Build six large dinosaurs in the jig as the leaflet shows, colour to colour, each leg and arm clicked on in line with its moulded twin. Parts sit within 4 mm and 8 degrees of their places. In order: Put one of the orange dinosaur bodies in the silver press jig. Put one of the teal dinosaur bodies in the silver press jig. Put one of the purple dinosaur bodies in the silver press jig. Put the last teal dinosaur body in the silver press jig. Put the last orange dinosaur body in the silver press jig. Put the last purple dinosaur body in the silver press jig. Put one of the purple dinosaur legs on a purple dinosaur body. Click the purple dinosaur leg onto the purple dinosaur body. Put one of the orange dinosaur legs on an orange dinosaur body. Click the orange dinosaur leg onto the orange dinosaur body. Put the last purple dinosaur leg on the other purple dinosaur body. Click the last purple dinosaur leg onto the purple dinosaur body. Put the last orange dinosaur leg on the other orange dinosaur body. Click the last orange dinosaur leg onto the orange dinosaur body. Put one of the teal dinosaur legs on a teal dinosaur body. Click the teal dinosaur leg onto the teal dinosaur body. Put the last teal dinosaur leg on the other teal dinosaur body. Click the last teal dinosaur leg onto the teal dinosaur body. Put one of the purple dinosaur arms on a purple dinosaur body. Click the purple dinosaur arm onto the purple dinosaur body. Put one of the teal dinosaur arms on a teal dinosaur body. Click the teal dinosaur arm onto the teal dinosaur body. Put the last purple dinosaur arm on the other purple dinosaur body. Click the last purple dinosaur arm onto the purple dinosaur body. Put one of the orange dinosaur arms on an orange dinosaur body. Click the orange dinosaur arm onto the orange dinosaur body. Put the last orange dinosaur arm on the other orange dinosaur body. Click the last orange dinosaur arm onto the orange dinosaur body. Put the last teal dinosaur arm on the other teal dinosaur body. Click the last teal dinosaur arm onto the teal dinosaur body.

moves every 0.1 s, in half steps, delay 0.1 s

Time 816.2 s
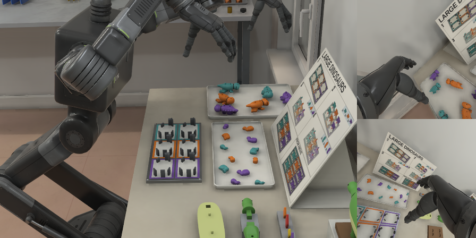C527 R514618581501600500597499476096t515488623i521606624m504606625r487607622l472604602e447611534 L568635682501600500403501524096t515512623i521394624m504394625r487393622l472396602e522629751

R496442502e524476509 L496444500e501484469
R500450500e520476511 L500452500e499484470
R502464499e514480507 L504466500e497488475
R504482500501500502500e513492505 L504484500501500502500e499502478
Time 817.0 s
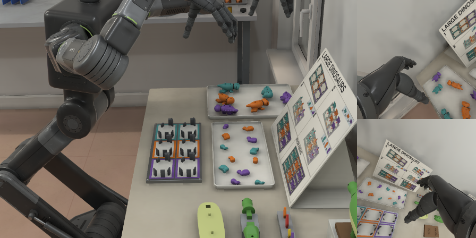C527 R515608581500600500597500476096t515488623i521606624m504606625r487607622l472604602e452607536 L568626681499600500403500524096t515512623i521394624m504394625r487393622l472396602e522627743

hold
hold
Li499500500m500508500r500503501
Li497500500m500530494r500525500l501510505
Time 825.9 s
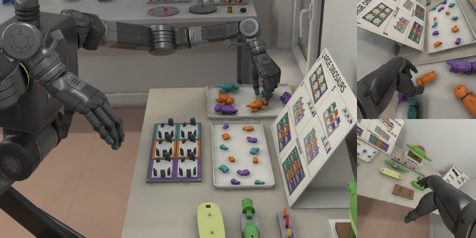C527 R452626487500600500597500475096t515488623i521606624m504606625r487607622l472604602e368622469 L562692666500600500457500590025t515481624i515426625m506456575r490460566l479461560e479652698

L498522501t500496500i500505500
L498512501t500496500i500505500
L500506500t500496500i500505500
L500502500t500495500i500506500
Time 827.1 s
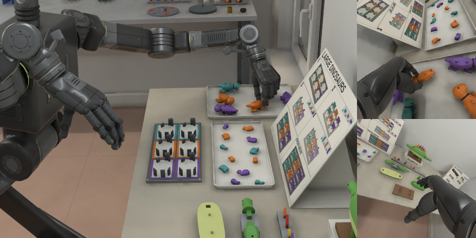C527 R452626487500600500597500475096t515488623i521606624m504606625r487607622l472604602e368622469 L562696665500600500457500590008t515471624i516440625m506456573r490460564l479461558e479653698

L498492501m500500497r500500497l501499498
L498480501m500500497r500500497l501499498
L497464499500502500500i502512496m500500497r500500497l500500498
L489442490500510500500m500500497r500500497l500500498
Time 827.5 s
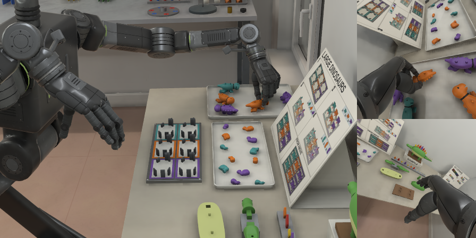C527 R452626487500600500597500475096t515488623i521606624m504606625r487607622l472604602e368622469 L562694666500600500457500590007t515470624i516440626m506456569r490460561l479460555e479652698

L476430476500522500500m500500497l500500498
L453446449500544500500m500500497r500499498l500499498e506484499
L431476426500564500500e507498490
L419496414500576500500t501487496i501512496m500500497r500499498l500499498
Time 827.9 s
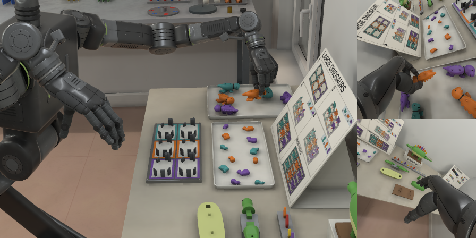C527 R452626487500600500597500475096t515488623i521606624m504606625r487607622l472604602e368622469 L555683658500600500477500597007t515470625i516441626m506456566r490460558l479459552e480649698

L416500411498580501500t502486496i502513496m500499498
L416500411499578503500m500499498r500499499
L416500411499578503500r499498499
L416500411501578502500
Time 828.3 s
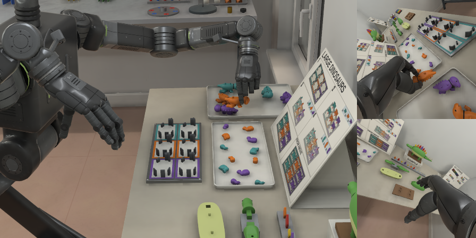C527 R452626487500600500597500475096t515488623i521606624m504606625r487607622l472604602e368622469 L539683640500600500530500595007t515470624i516440626m506455563r490459556l478459551e483652691

L418498412500578500500e522498451
L418498410498578501500e525480454
L417498413499578503500e529466452
L417498413499578503500e531462442
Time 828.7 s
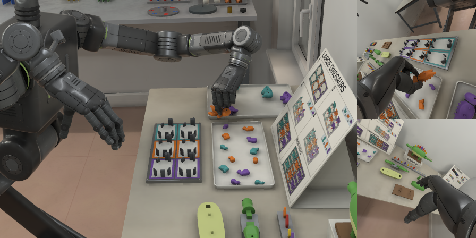C527 R452626487500600500597500475096t515488623i521606624m504606625r487607622l472604602e368622469 L522683622501600500576500566007t515470624i516440626m506455563r490457556l478459551e487649682

L417498413501578502500e530458431
L417498413500578500500e528452421
L420500415498574501500e524450417
L439510438498556501500e515464432
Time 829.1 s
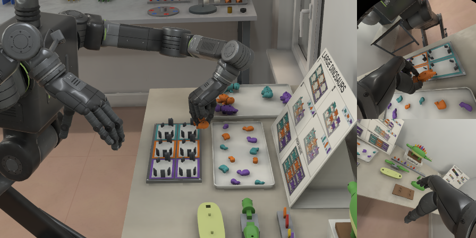C527 R452626487500600500597500475096t515488623i521606624m504606625r487607622l472604602e368622469 L508683606500600501597500523007t515470624i516440626m506455563r490457556l478459551e492643671

L460520461500536500500e506488451
L482520484500518500500e500504476
L493512499e500506489
L499504503
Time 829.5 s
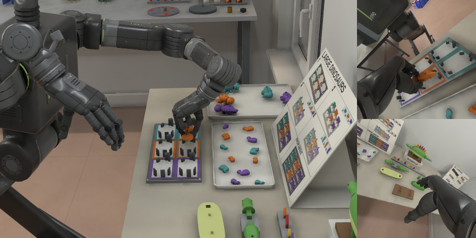C527 R452626487500600500597500475096t515488623i521606624m504606625r487607622l472604602e368622469 L499687597500600501600500493007t515470624i516440626m506455563r490457556l478459551e494639661

hold
L498498501
hold
hold
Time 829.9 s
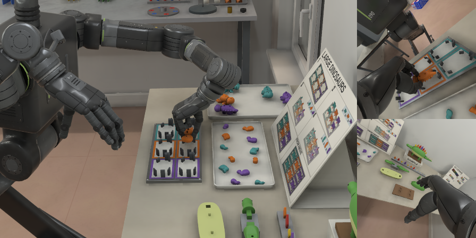C527 R452626487500600500597500475096t515488623i521606624m504606625r487607622l472604602e368622469 L499687597500600501600500493007t515470624i516440626m506455563r490457556l478459551e494639660

R499496503
hold
L500498504
hold
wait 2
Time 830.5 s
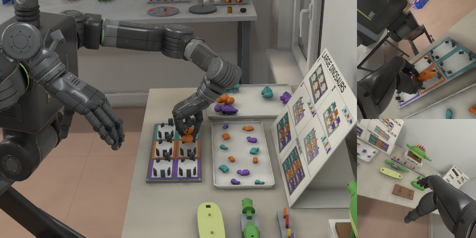C527 R452626487500600500597500475096t515488623i521606624m504606625r487607622l472604602e368622469 L499687597500600500600500493007t515470624i516440626m506455563r490457556l478459551e494639661

L500506496502494505500
L500514491507490510500
L501520493506492508500
L502520499503496503500
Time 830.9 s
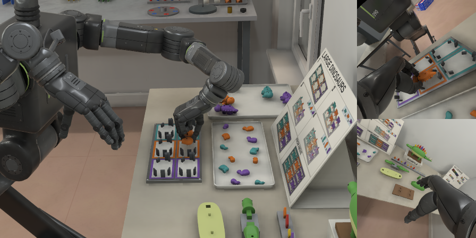C527 R452626487500600500597500475096t515488623i521606624m504606625r487607622l472604602e368622469 L499690596495600504600505498007t515470624i516440626m506455563r490457556l478459551e493641658

L499520503
L498516505
L498512505
L500508504
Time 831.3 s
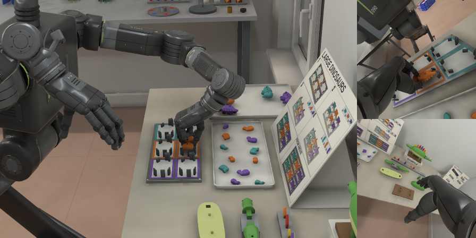C527 R452626487500600500597500475096t515488623i521606624m504606625r487607622l472604602e368622469 L499694596495600504600505499007t515470624i516440626m506455563r490457556l478459551e493643658

L499504503t503487496
hold
hold
L498500501t502490498i501510497
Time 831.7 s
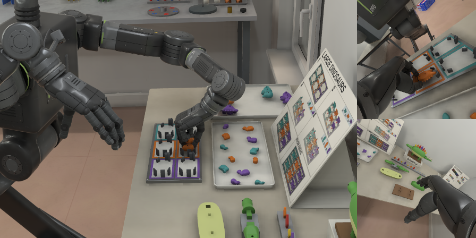C527 R452626487500600500597500475096t515488623i521606624m504606625r487607622l472604602e368622469 L499694596495600504600505498007t516470624i516440626m506455563r490457556l478459551e493643658

Lt500497499i500504499
Lt500501500i500499500
Lt500501500
L499498503t500501500i500498500
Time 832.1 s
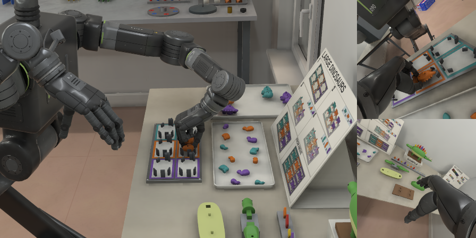C527 R452626487500600500597500475096t515488623i521606624m504606625r487607622l472604602e368622469 L499695596495600504600505498010t516471625i516439626m506455563r490457556l478459551e493643657

L499492503t500502500i500497500
L499474503t500505500i499493500m500500502r500501501l500501501
L501458506500498500500t500510500i499488499m500499504r500503503e505474506
L508448523499492498500t500514500i499485499m500501506r500502506l500501504e507456530
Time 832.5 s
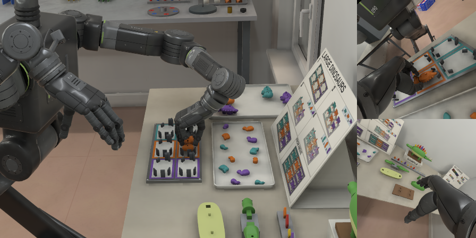C527 R452626487500600500597500475096t515488623i521606624m504606625r487607622l472604602e368622469 L499692596495600504600505498016t515475625i516434626m506455564r490458557l478459551e493643658

L517452547499482498500m500502508e505456555
L528468577499470498500t500505500m500502507l501501506e497474585
L536486598498462501500r500500502e486490601
L540496609498458501500t500499500r500500502l501501504e478498607
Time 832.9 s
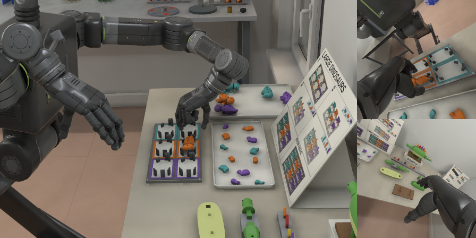C527 R452626487500600500597500475096t515488623i521606624m504606625r487607622l472604602e368622469 L504684609496600503598504517033t515487625i515421625m506457573r490460562l478461558e493635674

L542498608499458498500r500500502e471498601
L540500609499458498500r500500502e468498594
L541498606499458498500r500500502e464494586
L540498607500458500500e461494579
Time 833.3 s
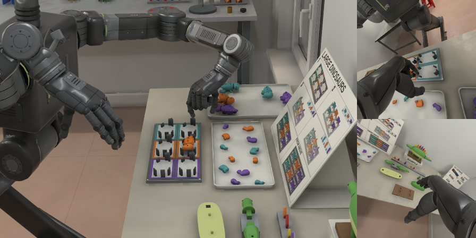C527 R452626487500600500597500475096t515488623i521606624m504606625r487607622l472604602e368622469 L513684631496600500589503545032t515486625i515421625m506457574r490460565l479461560e486634693

L542498608501458497500e461494570
L541498606501458497500e464494560
L540500607501458497500e464494556
L540500607499458498500e465494549
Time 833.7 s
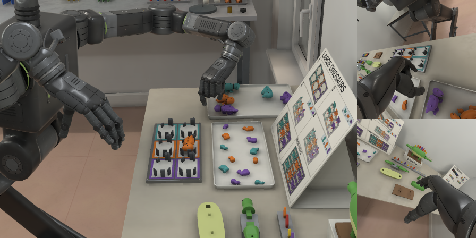C527 R452626487500600500597500475096t515488623i521606624m504606625r487607622l472604602e368622469 L521684653497600500572502570032t515486625i515421625m506457574r490460566l479461560e478633706

L541498606501458497500e468494541
L541496605502458499500e473492532
L540498607502458499500
L541498605501458497500
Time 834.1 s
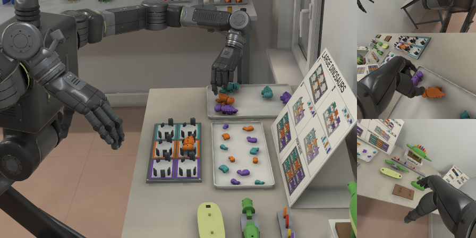C527 R452626487500600500597500475096t515488623i521606624m504606625r487607622l472604602e368622469 L529684672498600499551502586032t515486625i515421625m506457574r490460566l479461560e474632712

L541500606501458497500
L541500605501458497500
L539500601502460499500
L530510576502470499500
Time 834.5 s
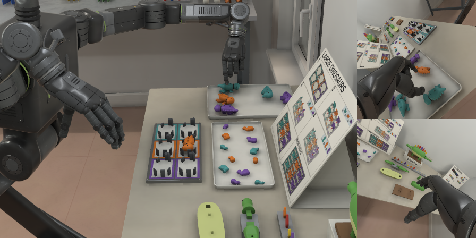C527 R452626488500600500597500475096t515488623i521606624m504606625r487607622l472604602e368622469 L538684696499600499520501598032t515486625i515421625m506457574r490460566l479461560e472632714

L520518550504480498500
L510518522504490498500
L503510507
hold
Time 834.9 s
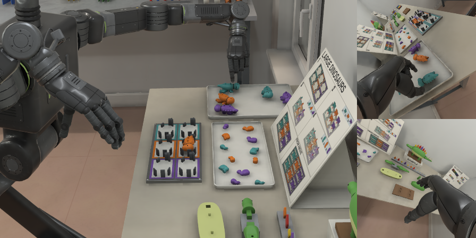C527 R452626487500600500597500475096t515488623i521606624m504606625r487607622l472604602e368622469 L541687702500600500511500599032t515486625i515421625m506457574r490460566l479461560e474634712

hold
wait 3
L498498496
hold
L499498498
